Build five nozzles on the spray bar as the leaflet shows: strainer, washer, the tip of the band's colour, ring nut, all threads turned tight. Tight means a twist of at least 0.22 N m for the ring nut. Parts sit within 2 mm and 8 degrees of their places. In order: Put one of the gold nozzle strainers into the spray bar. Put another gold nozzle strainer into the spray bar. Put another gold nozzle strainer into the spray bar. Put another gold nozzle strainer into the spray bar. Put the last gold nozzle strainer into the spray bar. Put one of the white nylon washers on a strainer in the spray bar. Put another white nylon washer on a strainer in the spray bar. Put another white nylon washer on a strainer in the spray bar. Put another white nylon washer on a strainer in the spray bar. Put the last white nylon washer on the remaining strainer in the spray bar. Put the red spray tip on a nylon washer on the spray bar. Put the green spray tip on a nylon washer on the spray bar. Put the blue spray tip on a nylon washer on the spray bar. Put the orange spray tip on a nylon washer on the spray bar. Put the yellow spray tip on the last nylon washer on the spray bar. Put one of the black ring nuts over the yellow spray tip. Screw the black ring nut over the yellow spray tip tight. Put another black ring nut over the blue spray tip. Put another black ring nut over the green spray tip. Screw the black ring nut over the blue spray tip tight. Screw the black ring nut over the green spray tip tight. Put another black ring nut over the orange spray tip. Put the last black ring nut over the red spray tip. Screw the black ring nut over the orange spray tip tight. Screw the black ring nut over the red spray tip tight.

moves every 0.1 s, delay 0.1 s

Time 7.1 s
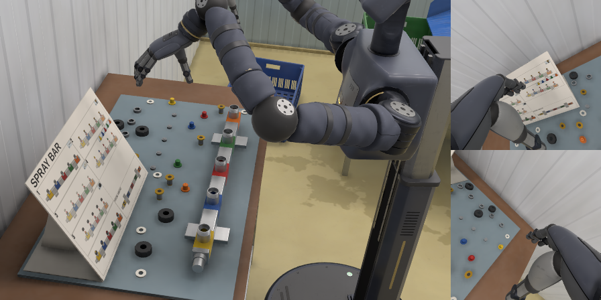C534 R503682697500600500400500495096t515488623i521606624m504606625r487607622l472604602e575685737 L472669575500600500600500505096t515512623i521394624m504394625r487393622l472396602e534657514

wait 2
R500500498499499500500
R500501495498498500500
R499502493497497500500
R498503490496496501500
R499503487494495501500e504500501
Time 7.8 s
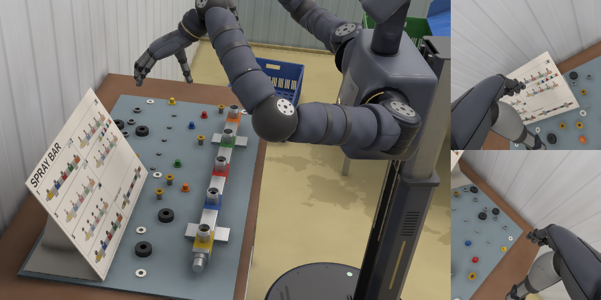C534 R503682695500600496400500492096t515488623i521606624m504606625r487607622l472604602e575685737 L472669575500600500600500505096t515512623i521394624m504394625r487393622l472396602e534657514

R499502484492494501500e506498502
R499502481491493501500e506499502
R500502478489493501500e505499501
R501502476487492500500e505500501
R501500474485492500500e507500502
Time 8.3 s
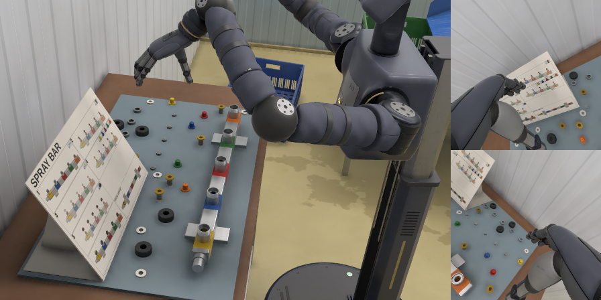C534 R503684683501598479402496479096t515488623i521606624m504606625r487607622l472604602e577685738 L472669575500600500600500505096t515512623i521394624m504394625r487393622l472396602e534657514

R502498472484493501500e508498502
R503495471482493501500e508499502
R503492471479493500500e508499502
R503489471477495499500e509497502
R502485473475497499500
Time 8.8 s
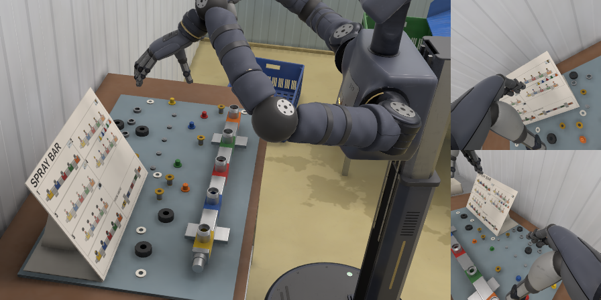C534 R506680665507583444406487469096t515488623i521606624m504606625r487607622l472604602e582685739 L472669575500600500600500505096t515512623i521394624m504394625r487393622l472396602e534657514

R501482476473498499500
R499479480472500498500e509497502
R496476485471503496500e510494502
R491473492470506495500e510494502
R486474499468509493500
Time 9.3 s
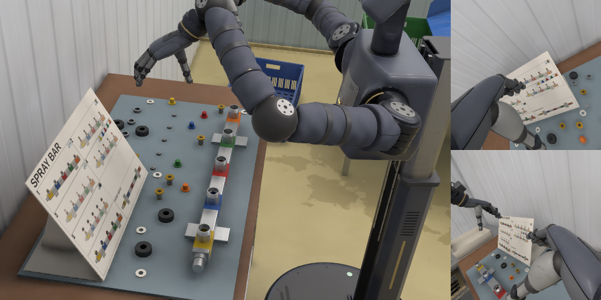C534 R505668654510547412405480478096t515488623i521606624m504606625r487607622l472604602e586683740 L472670575500600500600500505096t515512623i521394624m504394625r487393622l472396602e534657514

R482475507467512491500
R477477514465515486500
R474480520460516479500
R476483523455513472500
R481487520455509470500
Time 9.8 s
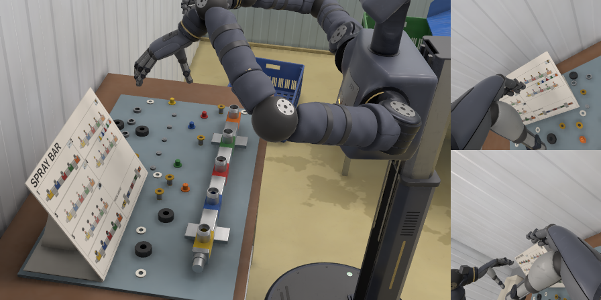C534 R491652662485473405402516511096t515488623i521606624m504606625r487607622l472604602e590680741 L472670575500600500600500505096t515512623i521394624m504394625r487393622l472396602e534657514

R487490516458505472500
R490493513459501474500
R491498513459500475500
R492502513459500475500
R492506514459500475500e501500501
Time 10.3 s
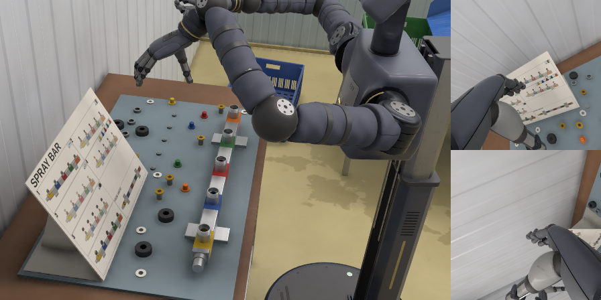C534 R484647670457431442422561486096t515488623i521606624m504606625r487607622l472604602e591680741 L472670575500600500600500505096t515512623i521394624m504394625r487393622l472396602e534657514

R493508513459500476500e501499501
R495511511459500477500e500499500
R496515509458500478500e500500501
R497516508459500479500
R500517505460500479500
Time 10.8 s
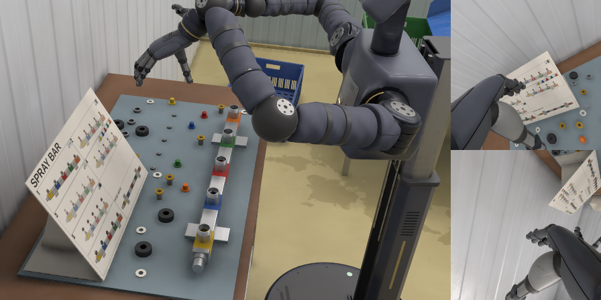C534 R478655679420440501456557430096t515488623i521606624m504606625r487607622l472604602e591680741 L472669575500600500600500505096t515512623i521394624m504394625r487393622l472396602e534657514

R502518503460501480500
R503518501461501481500
R504519500462502482500
R506519498462502482500
R507519496463503483500
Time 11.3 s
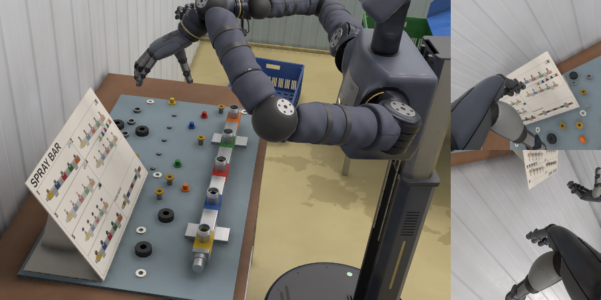C534 R479666681406483530468515406096t515488623i521606624m504606625r487607622l472604602e591680741 L472670575500600500600500505096t515512623i521394624m504394625r487393622l472396602e534657514

R508519495464505483500
R509520496463506483500
R509521500461509481500
R510524505463513478500
R510523510470514478500
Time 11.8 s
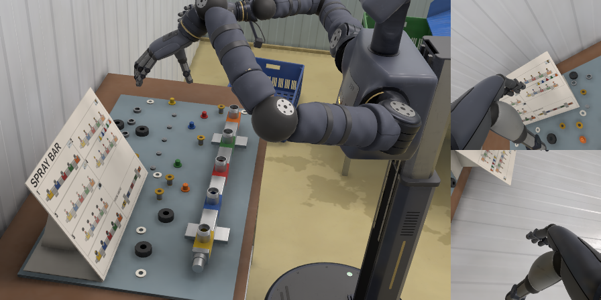C534 R484680680415542533452465420096t515488623i521606624m504606625r487607622l472604602e592679741 L472670575500600500600500505096t515512623i521394624m504394625r487393622l472396602e534657514

R510521512478512479500e499501500
R511519512485510480500e498507499
R513518510488507481500e499508500 Le500499500
R515516507490505482500e501505500
R517515504491504483500
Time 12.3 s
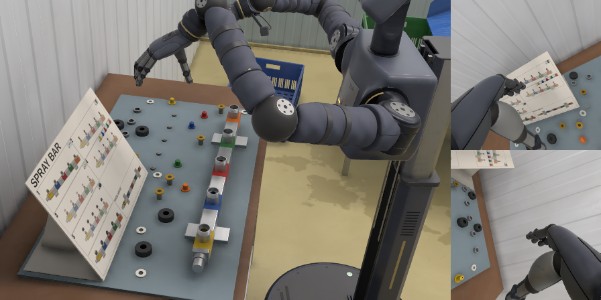C534 R492692686447581526423467444096t515488623i521606624m504606625r487607622l472604602e591681741 L472669575500600500600500505096t515512623i521394624m504394625r487393622l472396602e534657514

R518512501491502484500
R518510500491501484500e502501500
R518508499492500485500
R518506497493499486500
R518504496494499488500e501500500
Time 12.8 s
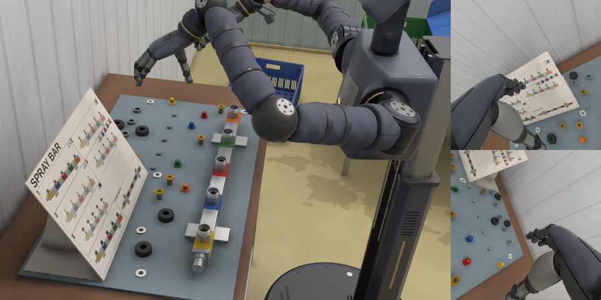C534 R504699686477597512414486450096t515488623i521606624m504606625r487607622l472604602e592685741 L472670575500600500600500505096t515512623i521394624m504394625r487393622l472396602e534657514

R517503497495498489500e501501500
R515502497495498490500e500503500
R514501497495498492500e502502500
R512501497496498493500
R510500498497498494500
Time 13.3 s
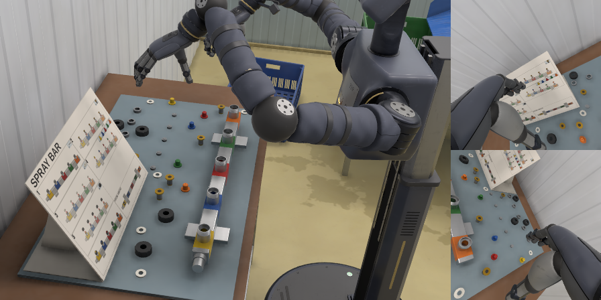C534 R512701684493600504415496448096t515488623i521606624m504606625r487607622l472604602e592686741 L472670575500600500600500505096t515512623i521394624m504394625r487393622l472396602e534657514

R508499498497498496500
R506499498498499497500
R504499499499499498500
R502500500
hold
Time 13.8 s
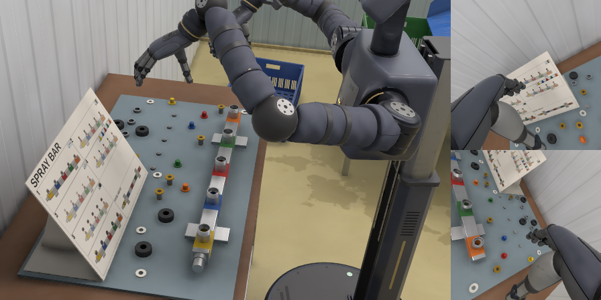C534 R516700684500600500416500446096t515488623i521606624m504606625r487607622l472604602e592687741 L472669575500600500600500505096t515512623i521394624m504394625r487393622l472396602e534657514

R500500500
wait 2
Lm500501500
Li498500500m500515500r500508501l500501501
Li496500500m500547485r500538496l502520507
Li495500500m501554465r502563471l505552498
Lm502540454r502552451l507562471
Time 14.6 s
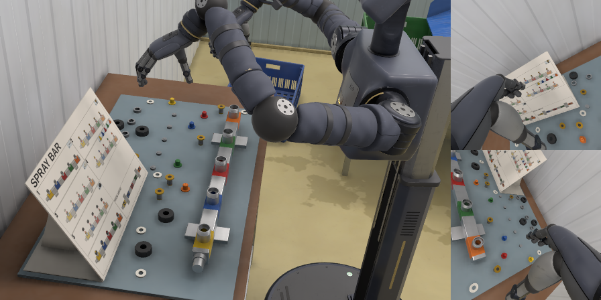C534 R516700684500600500416500446096t515488623i521606624m504606625r487607622l472604602e592687741 L472670575500600500600500505085t515512623i518395624m504429618r487421621l473409608e534657514

Li498500500m502517465r502525452l505540452
Lr501504474l502512464
Ll500499483
hold
Rm500499500 Lr500500498
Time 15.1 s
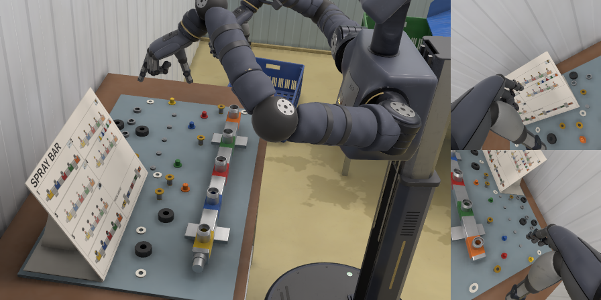C534 R516700684500600500416500446096t515488623i521606624m504606625r487607622l472604602e592687741 L472669575500600500600500505071t515512623i515395624m506457575r490460568l479461563e534657514

Ri498500500m500485500r500492501l500499501 Ll500500499
Ri496500500m500453485r500462496l502480507 Lr500500499
Ri495500500m501445465r502437471l505448498
Rm502460454r502448450l507438471
Ri498500500m502483465r502475452l505460452
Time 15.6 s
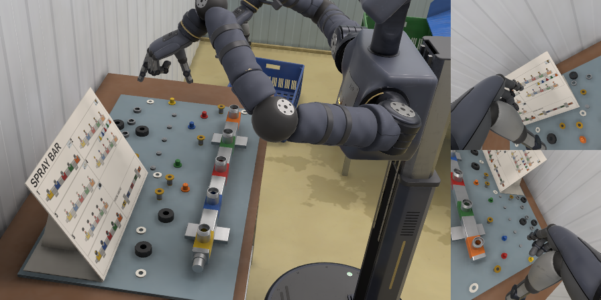C534 R516700684500600500416500446076t515488623i517605624m505552600r488552605l475564606e592687741 L472670575500600500600500505072t515512623i515394624m506457575r490460566l478461560e534657514

Rr501496474l502488464
Rl500501483
hold
Rr500500499 B500500505
Rl500500499 B500500517
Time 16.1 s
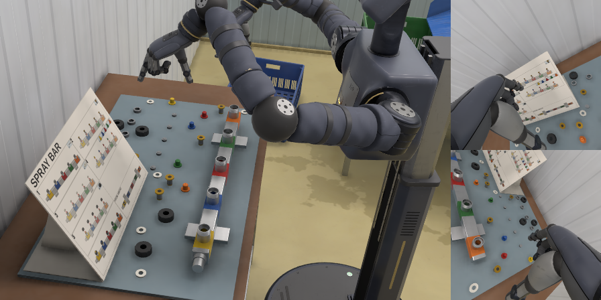C534 R516700684499600500416500446072t515488623i515606624m506543575r490540567l478539561e592687741 L472670575500600500600500505072t515512623i515394624m506457575r490460566l478461560e534657514

B500500531
R499499498500500499500 L500500497 B500500534
B500500523
hold
R502501503
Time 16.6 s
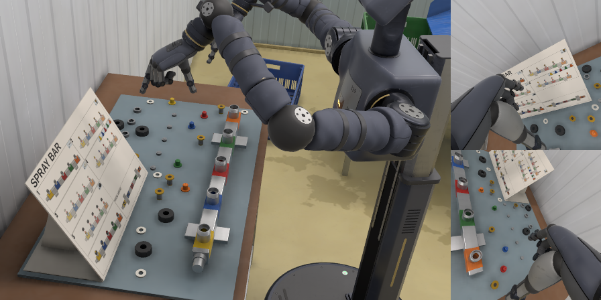C534 R509700673500600500421500438072t515488623i515606624m506543575r490540567l478539560e580686738 L475670561500600500599500514072t515512623i515394624m506457575r490460566l478461560e543657506

hold
L500500502
hold
hold
hold
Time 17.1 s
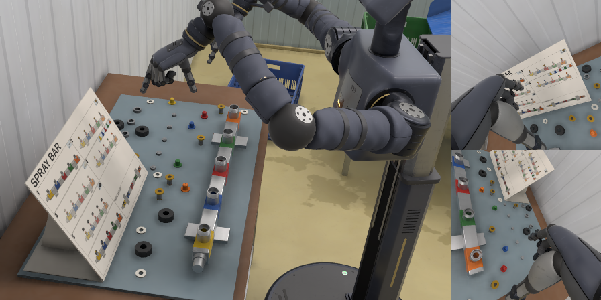C534 R509700674500600500421500438072t515488623i515606624m506543575r490540567l478539560e581687737 L475670562500600500599500514072t515512623i515394624m506457575r490460566l478461560e542657506

hold
R500507502500498500500t500504501i500496501 L500512504t500496501i500504501
R500514502500496500500t500512502i500489502 L500526507t500488501i500511501
R500522503500495500500t500511501i500488501 L500540510i500512501
R500528505500495500500t500511499i500487495 L499548513t500489499i500513495
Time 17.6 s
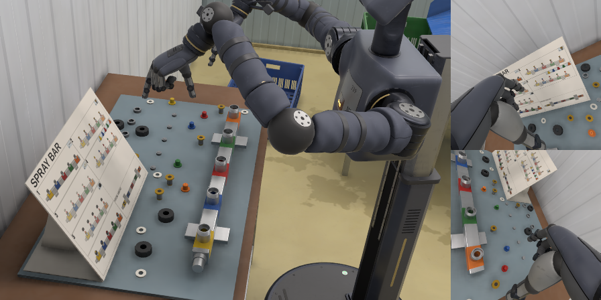C534 R509705675500600500424500435059t515496625i515597626m506543575r490540567l478539560e581694737 L475677564500600500599500514059t515504624i515403625m506457575r490460566l478461560e541663506

R500532507500494500500t500510494i500489490 L500551514t500490494i500513487
R501534507500494500500t500511487i501487483 L500552515t500487486i500513483e496524501
R501535507500494500500t501511484i501489487 L500552515t501489484i501510488e497522502
R501535506500494500500t501510488i501490493 L501552514t501490488i501509495
R500534506500494500500t500506494i500497499 L501552514t500495495i500503499
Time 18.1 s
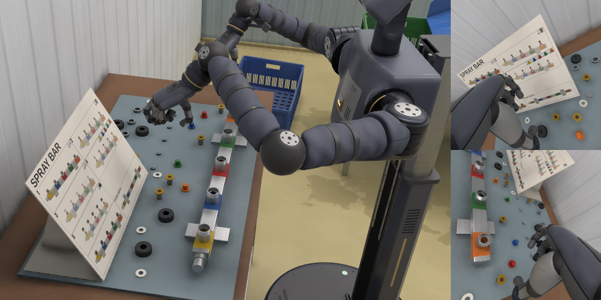C534 R509721678500600500431500428033t516512613i516577609m506543575r490540567l478539560e585708733 L475703571500600500599500514032t516487612i516423609m506457575r490460566l478461560e539673506

R500534507501494500500i500497500 L500552515t500497498i501503500
R501535507501494500500t500504499i500499500 L500553515
R501535506500494500500t500504499i501495499m500500499r500501499l501500499 L500552514t500494499i501507498m500500498r500500498l501500498e498524510
R500532505500494500500t500502500i500499500 L500551514t500498500i500501500m500499500r500499500l501500500e499524511
R500529506500494501500t500502500i500497499r500500499 L500549513t500494499i500506498m500500498r500500499l501500499e499524513
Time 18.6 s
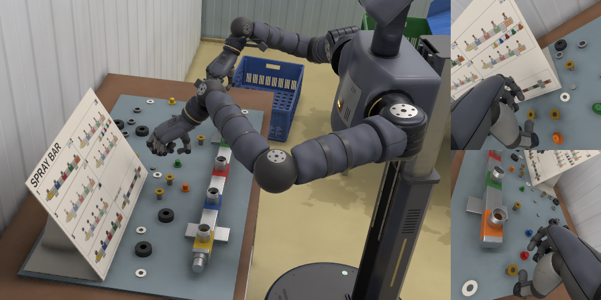C534 R509741682501600500440500420022t516521606i517571608m506543574r490540566l478539560e591718729 L474732579500600500599500514022t516480606i517429607m506457574r490460566l478461560e537688511

R500523505500495501500t501507498i501493497m500500497r500500497l500500498 L500542511t501500500i499497501m500500501r500500501l500500501e500520511
R501516503500496500500t501501500i500501500m500500501r500500501l500500501 L500530508
R501508501r500500501l500500501 L500515504
Rt500497501 Li500499500
hold
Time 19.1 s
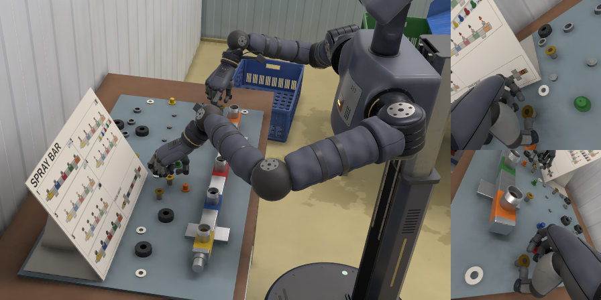C534 R509752684500600500447500416018t517523606i517570607m506543574r490540566l479539560e593721727 L474752585500600500599500514020t517478606i517429608m506457574r490460566l479461560e537698516

hold
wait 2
R500503500t500505500i500495500 L501503500t500496500i500505500
R500506499 L501507500
Ri500495500 Lt500496500i501505500
R500501500i500495500 Lt500497500i501505500
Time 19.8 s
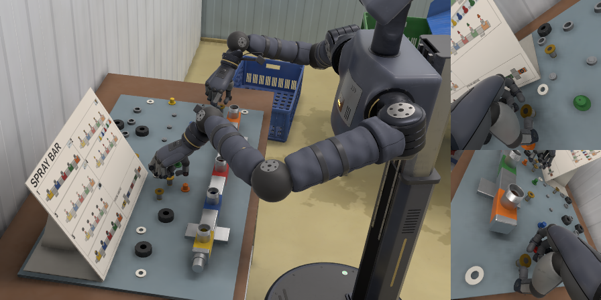C534 R509753684500600500446500416013t517527606i517567608m506543575r490540566l479539560e593722727 L474754585500600500599500514015t517475606i517433608m506457574r490460566l479461560e537699516

Rt500501500i500495500 Li500505500
Rt501502500i501495500 Lt500498500i500505500
Rt500499500i500499500 L500500500t500501500i500501500
Rt500503498i500497498m500500498r500500499l500500499 Lt500498499i500503498m500500499r500500499l500500499
Rt500506497i501495497m500500497r500500497l501500497 Lt500495498i501505497m500500497r500500497l501500497
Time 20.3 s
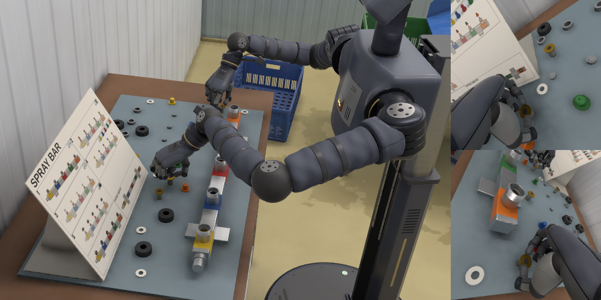C534 R509753684500600500446500416011t517527607i518563608m506543575r490540566l479539560e593722727 L474753585500600500599500514011t517473606i518437608m506457574r490460566l479461560e537699516

Rt500508497i501493496m500500497 Lt500493497i501507496
Rt500506497m500500497r500500497l501501497 Lm500500497r500500497l501499497
Rt501508497i502490496m500500497r500500497l501500497 Lt501493497i502510496m500500497r500500497l501500497
R500498500500499500500m500500497l500500498 L500499500m500500497r500500497l500500498
R500488500500498500500m500500497r500500497l500500498 L501493499t500493497m500500497r500500497l500500498
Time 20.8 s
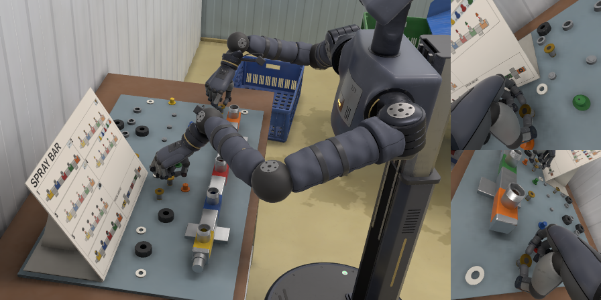C534 R509753684500600500446500416010t517528607i518564608m506543570r490540562l479540556e593722727 L474753585500600500599500514010t518472607i518436608m506457570r490460562l479461556e537699516

R500477498500497500500 L503487497
R501467491500495500500t500508496m500500497r500501497l500501498 L509482489m500500497r500499497l500499498
R501461481500494500500 L515480482
R502465467500494500500m500500497l500501498 L519478478m500500497l500499498
R502473457500494500500m500501498r499501499 L520478476e510487473
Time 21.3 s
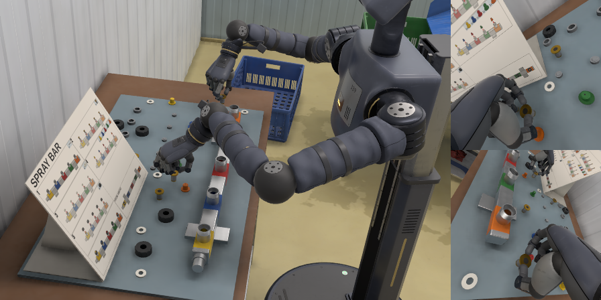C534 R510740680500600500453500412010t518528607i518563608m506543566r490541558l479540553e588716730 L478746581500600500599500514010t518472607i518437608m506456566r490459558l479460553e539696511

R502479454500494500500 L521478476m500499498r499499499l500499499e511487474
R502481453499494500500 L521478476e513488474
R502483451499494500500m500501499r500501499l500501499 L521479476e514488475
R501485450499494500500 L521480476m500499499r500498499
R501488449500494500500 L521481475
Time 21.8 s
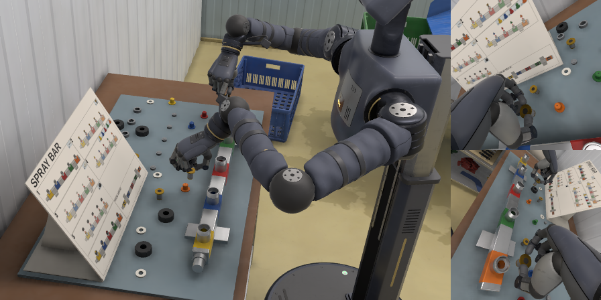C534 R512727652500600500465500407011t518528607i518563608m506545563r490542556l478541551e565713725 L492733567499600500599501514011t518472607i518437608m506455563r490458557l478459551e548688493

R502491449500493500500 L521483474
R502498450499494500500 L522490475
R502505453499494500500 L521498477
R502513467500495500500 L514506484
R501518483499496501500 L507511492
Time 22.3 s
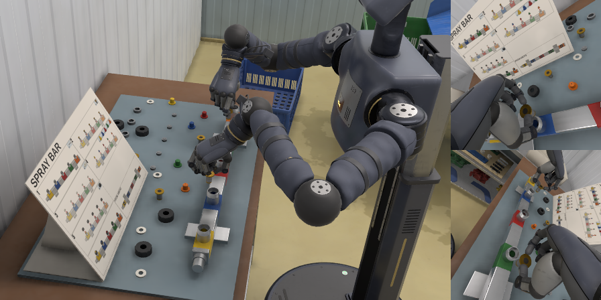C534 R514726625501600501476501403011t518528607i518563608m506545563r490542556l478542551e547721708 L504728554500600500599500514011t518472607i518437608m506455562r490457556l478459551e560687482

R500513495
R500504500500499500500 L501502501
L500500501
hold
hold
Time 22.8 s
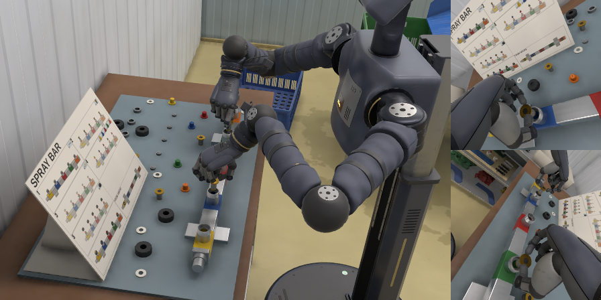C534 R514730623500600500479500402011t518528607i518563608m506545563r490542556l478542551e547722707 L505730553500600500599500514011t518472607i518437608m506455562r490457556l478459551e561688481

hold
R500505501 L500504500
R499510500 L500509499
R499510500 L500510499
R500508500 L500509499e501502500
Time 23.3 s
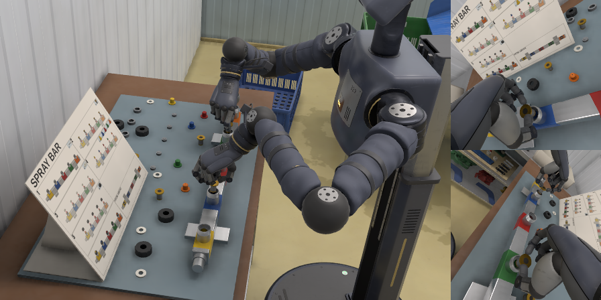C534 R514733623500600500479500402011t518528607i518563608m506545563r490542556l478542551e549724707 L505733553500600500599500514011t518472607i518437608m506455562r490457556l478459551e561689481

R500507500 L500508500e501501499
R500506500 L500507500e500502501
R500507500 L500507500e500501500
R499508500500500500500 L499508500e500504501
R499506500 Le501503499
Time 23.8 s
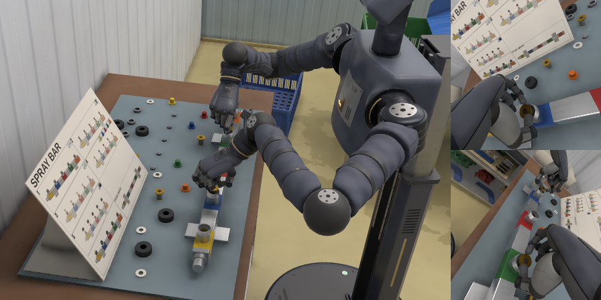C534 R514736623500600500479500402011t518528607i518563608m506545563r490542556l478542551e550724708 L505736553500600500599500514010t518471607i518438608m506455562r490457556l478459551e561690481

Lt499495497i501506498m500500501
L499504499t499496498i500505499m500501502r500501502l501500501
Lm500501504r500501503l501501502
Rt500506497i501493497r500501500 Lt499498499i500504499m500501502r500501502
R499502500t500502499i500497499 L499502499t500499500i501502500m500500499r500499499l500500499
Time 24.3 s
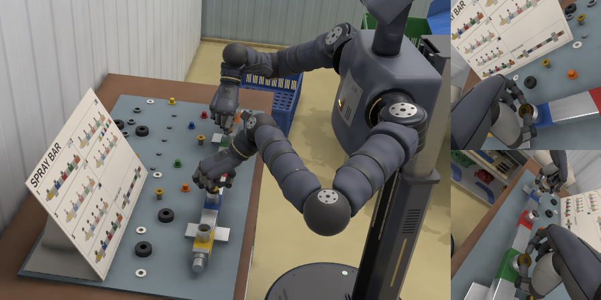C534 R514736623499600500479500402011t518528607i518563608m506545563r490542556l478542551e550724708 L505736553499600500599501514009t518471606i518437608m506456565r490458558l479459553e561690481

R499500500t500499500i500501500r500499500 L499500499t500501500i501500500m500499497r500500498
R499497500t500497500i500502500r500499500 L499498499t500503500i500498499m500499498r500500498
R499495499t500496501i500504500 L499495499t500504499i500497499r500499499
R500493498t499493500i499508500m500499503r500499502l500499501 L499492499t499505501i499495500
R500491497t497487504i497515503m500499507r500497503l501498505 L498491500t498512501i498488500m500501505r500501502l500501503
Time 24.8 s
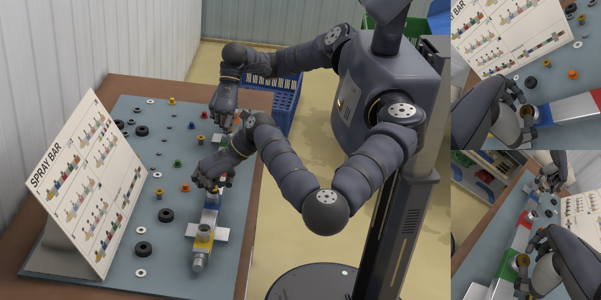C534 R514735622500600500479500402016t518525607i518567608m506545563r490542556l478542551e549724707 L504735552500600500599500514014t518474606i518435607m506455563r490457556l478459551e561689481

R499491494t496484511i497517511m500498507r500499506l500499504 L494492500t497515509i498481511m500500506r500502506
R498494491t497489508i498512509m500500506l501498504 L491493499t498514510i498486510m500500506r500501505l501501506
R496497488t498495504i500506505m500500505r500500503l501499504 L487496498t499508508i499492507m500500505r500501503l501501504
R496500486t500498501r500500502l501499504 L486500498t498503504i499497502m500501505r500500502l500501504
R497504487r500500502 L487505498r500500502l500500502
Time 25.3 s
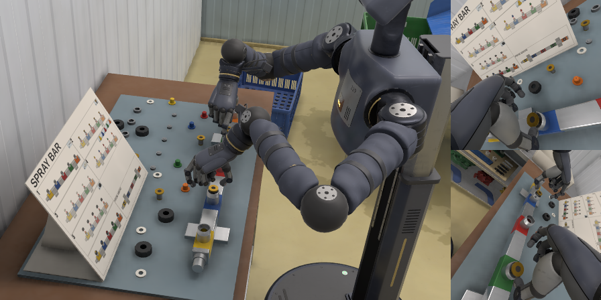C534 R513731618500600500479500402041t514509616i515585618m506543573r490540563l479539557e544724702 L500731552500600500599500514041t515492617i515416618m506456571r490459562l479461557e559688482

R498508489t501499501r500500502 L489508499t501500500r500500502l500500502
R499510493r500500502 L493510499t500499500r500500502
R499513496t502501501 L496514500t503497500
R498515498 L497516500t503497500r500501501
R498515498t504501500 L497516499r500501501
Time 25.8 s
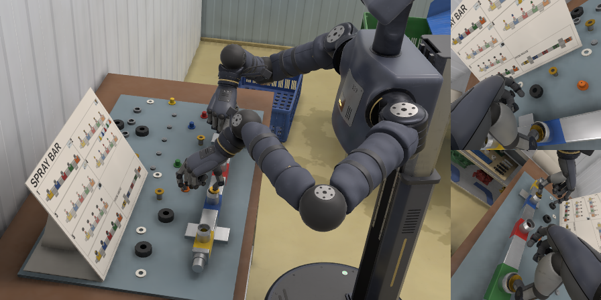C534 R512734614499600501479501402042t513507617i515586618m506543574r490540566l479539559e543725699 L496734551500600500599500513043t513493617i515414619m506456574r490459565l478461560e559689483

R498517499 L497517499t504498500
R497515499 L497518498
R498509499t504501501 Lt503500501
L499509499t503500501
hold
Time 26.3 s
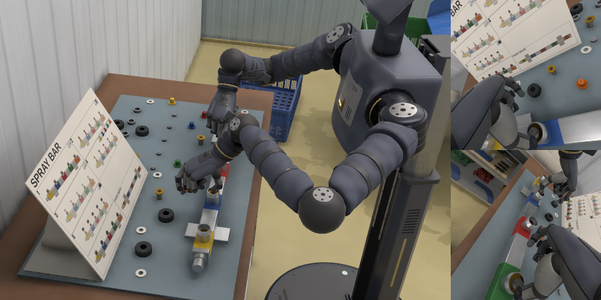C534 R512736614499600502479502402042t514507617i515586618m506543574r490540566l479539559e544726699 L496736551501600500599499513041t515491617i515414619m506456574r490460566l479461560e559691483

Lt503501501
Rt504502501
hold
R499507499498501499500t502504497i500496494 Lt502498498i501504494
R499497499498505499500t502512489i501488489e503504500 L499505499500502501500t502489489i502512489
R496484501497509499500t502512489i501489491 L499500499500505501500t502488489i502511490
R484478513498512500500t501509492i501492495 L499491500500507502500t501491492i501508495
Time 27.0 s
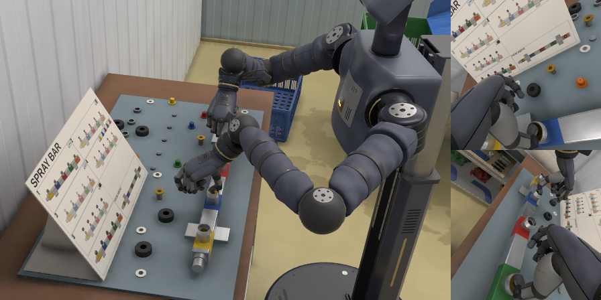C534 R511734613501600500472501404026t516518609i516575609m506543574r490540566l479539559e543726699 L495737551502600500600498510028t516483609i517425609m506456574r490460566l479461560e560691482

R473482525499514501500t500503498i500497499 L498483501500508502500t499503502i499497501e502489497
R465491532500515500500t500500499i500499500 L492487507500508500500t499497499i500504499m500500498r500500498l500500498e496490502
R460497535500515500500t500501499i501498499 L484495512500508500500t500493497i501508497m500500497r500500497l501500497
R457500536500515500500t500501500i500499500 L480503514500509500500t500500497i500503499m500500501r500500501l501500500
R458501535500516500500i500498500 L480507514500509500500t501502499i500499500l500500502
